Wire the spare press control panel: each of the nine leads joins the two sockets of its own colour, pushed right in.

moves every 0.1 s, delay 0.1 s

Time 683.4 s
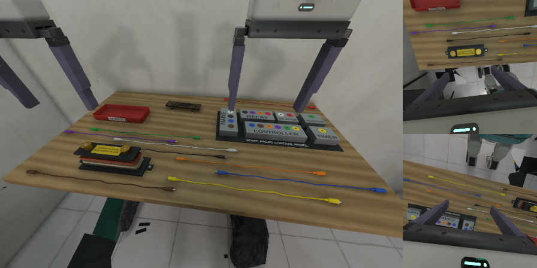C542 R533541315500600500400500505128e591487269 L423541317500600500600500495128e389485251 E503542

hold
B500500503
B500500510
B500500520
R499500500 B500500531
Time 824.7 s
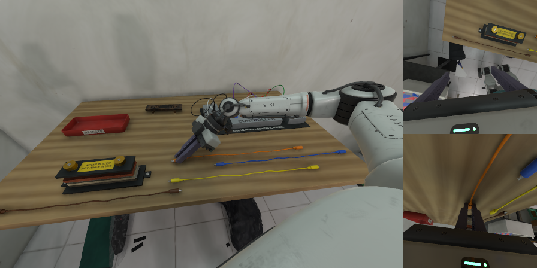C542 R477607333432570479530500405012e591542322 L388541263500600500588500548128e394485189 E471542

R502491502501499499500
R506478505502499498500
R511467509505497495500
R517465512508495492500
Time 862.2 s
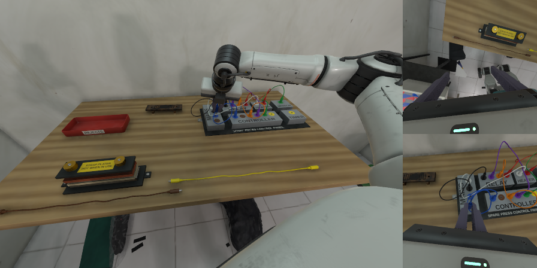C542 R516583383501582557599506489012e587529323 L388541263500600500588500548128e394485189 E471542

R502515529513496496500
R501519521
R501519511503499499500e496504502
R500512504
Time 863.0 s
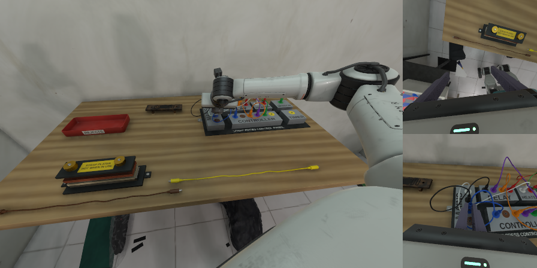C542 R517592396502570571600501496012e586533324 L388541263500600500588500548128e394485189 E471542

R504501493
R503504493
R501506495
R499507498
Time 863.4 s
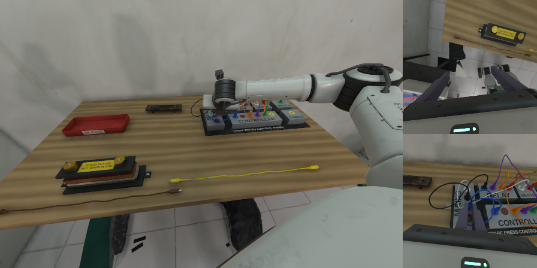C542 R518593394502570571600501496012e587533323 L388541263500600500588500548128e394485189 E471542

R497507501
R495504505
R494501507
R494501508
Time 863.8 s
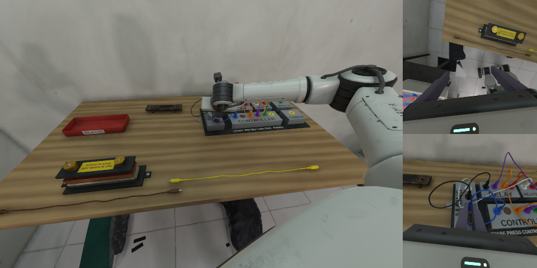C542 R516595395502570571600501496012e586534324 L388541263500600500588500548128e394485189 E471542

R494501508
R495500508
R496500506
R501498502
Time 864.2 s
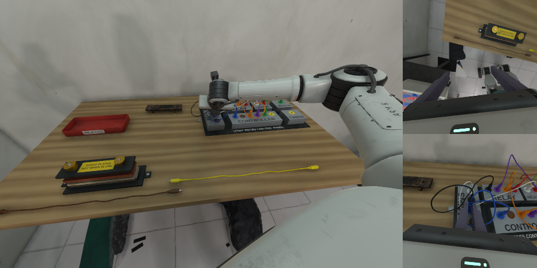C542 R514595398502571571600501496012e583534325 L388541263500600500588500548128e394485189 E471542

R505497497
R508498495
R508499495
hold
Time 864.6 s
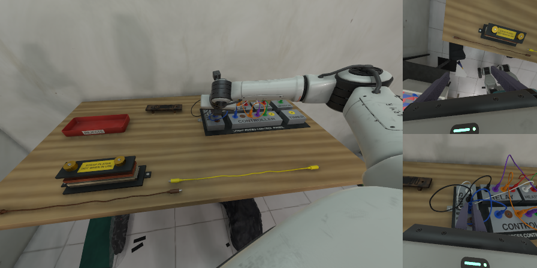C542 R516595397502570571600501496012e585534324 L388541263500600500588500548128e394485189 E471542

R501500499
hold
hold
R500500500501501500500
R500500501503501500500
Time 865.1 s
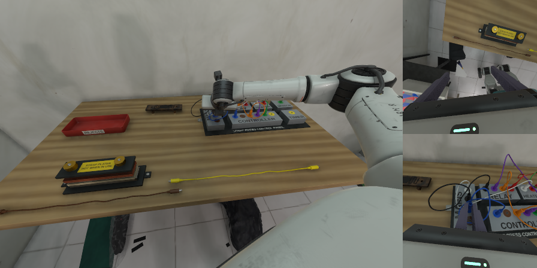C542 R517594396502570571600501496012e586534324 L388541263500600500588500548128e394485189 E471542

R499503501
R500505500
R501506500499500500500
R502508499
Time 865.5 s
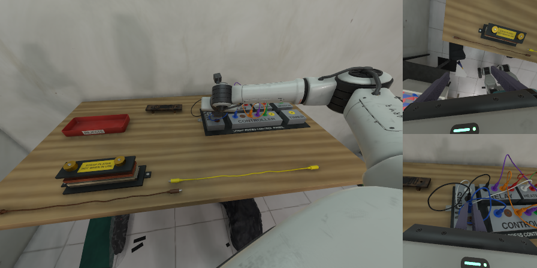C542 R517596396502568573600501495012e585535324 L388541263500600500588500548128e394485189 E471542

R502510499498500499500
R502513499
R503515499497500499500
R503516499
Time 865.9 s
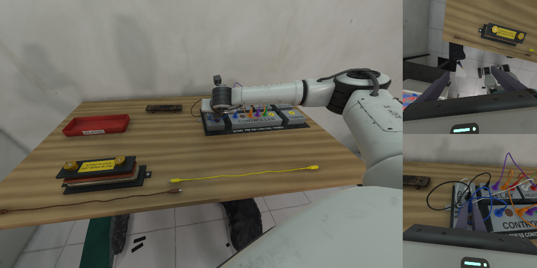C542 R517598397502568573600501496012e585536325 L388541263500600500588500548128e394485189 E471542

R504517498496501499500
R504520498495501499500
hold
hold
R502511499497500500500e499497500
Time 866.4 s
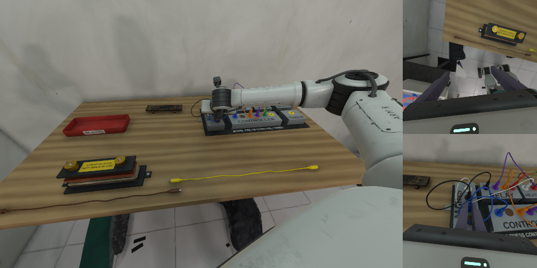C542 R517598397503568573600501495012e585537325 L388541263500600500588500548128e394485190 E471542

R500502500499500500510
R500500500499500500509
hold
hold
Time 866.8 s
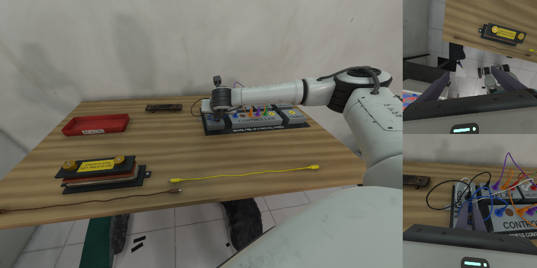C542 R517597396503568574600501496012e585535324 L388541263500600500588500548128e394485189 E471542

hold
hold
hold
hold
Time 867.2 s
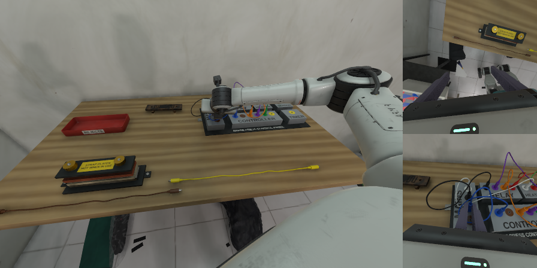C542 R517597396503568573600501496012e585535324 L388541263500600500588500548128e394485189 E471542

hold
hold
R500498499
R499490494
R499480488
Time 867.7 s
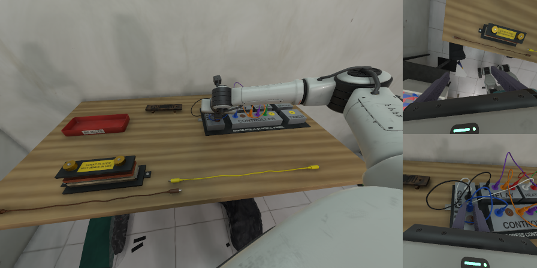C542 R517597396503568573600501495021e585535324 L388541263500600500588500548128e394485189 E471542

R500469484
R499461483500499500500
R499462487500495500500
R500468492500491500500
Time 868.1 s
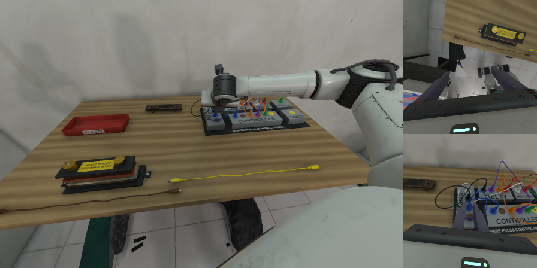C542 R516584390502568573600501496021e588531323 L388541263500600500588500548128e394485189 E471542

R501475496499486500500
R502481499499483499500
R505483502500482499500e526499483
R508486504500482500500e525501482
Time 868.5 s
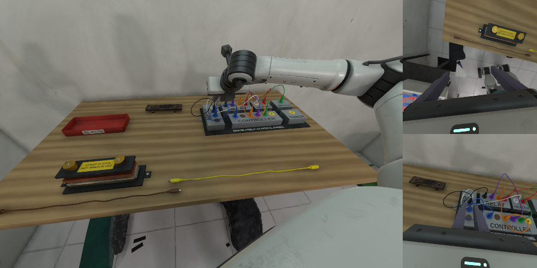C542 R517572387488569572599501516021e597529317 L388541263500600500588500548128e394485189 E471542

R511489506499482500500e523502482
R513491508499482499500e521505483
R513494509500482499500
R514497510500482500500
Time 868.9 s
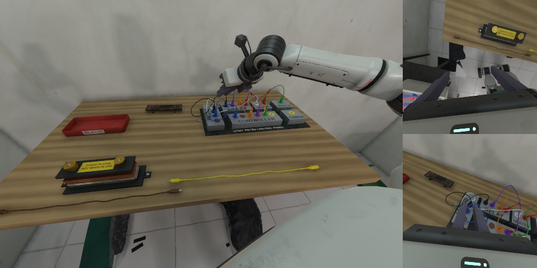C542 R521567390469569565591500542021e607530310 L388541263500600500588500548128e394485189 E471542

R515499511500482500500
R515500511500482499500
R515500510500482499500
R514500510500482499500
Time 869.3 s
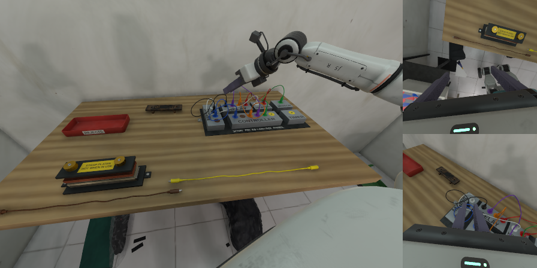C542 R528567395453570554576500565021e612533306 L388541263500600500588500548128e394485189 E471542

R514500510500482499500
R514500510500482499500
R514501511500482499500
R512504512500482499500
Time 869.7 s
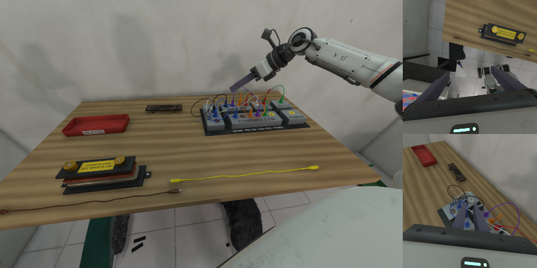C542 R534566399441570539556500583021e610533308 L388541263500600500588500548128e394485189 E471542

R506511517500486500500
R499520521500490500500
R485529519
R473535516
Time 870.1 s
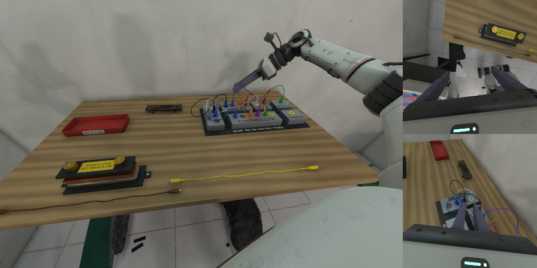C542 R537571406434570525536501593021e598533317 L388541263500600500588500548128e394485189 E471542

R469535514
R471533513
R476527510e478507510 Le500500501
R482519507
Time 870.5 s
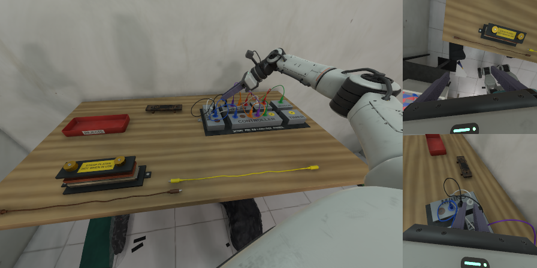C542 R524586412434571524535501594021e588538323 L388541263500600500588500548128e394485189 E471542

R491509504
hold
hold
hold
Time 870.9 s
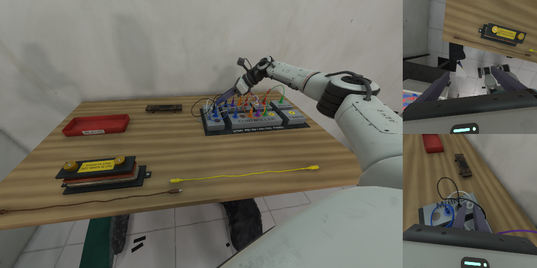C542 R519591414434571525535500594021e583540325 L388541263500600500588500548128e394485189 E471542

hold
hold
R494506502500499500500
R488512504
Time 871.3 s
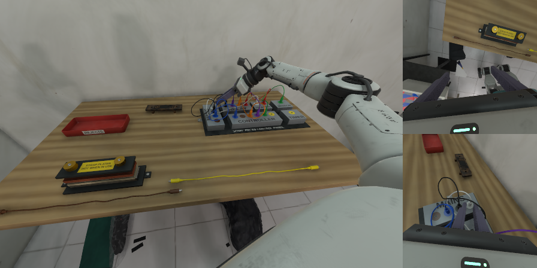C542 R519592415434571525535500594021e583540325 L388541263500600500588500548128e394485189 E471542

R487514505
R490511505
R495506502
hold
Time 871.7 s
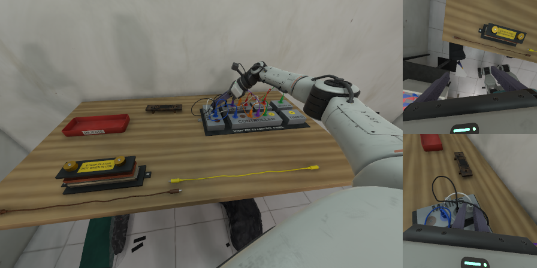C542 R514597416434571524534500594021e577542327 L388541263500600500588500548128e394485189 E471542

R500500500
R500500501500500500479
hold
hold
